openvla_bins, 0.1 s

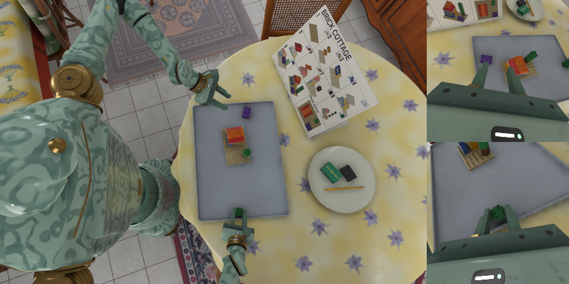R 100 273 973, 15 -60 79, 98 18 -4, 31. L 46 -152 949, 73 37 57, -27 93 -25, 40. Base. Camera 1039, 1 -25 -97

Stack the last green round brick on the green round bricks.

129 125 119 128 129 129 48 128 128 128 128 128 128 93 128 128 128
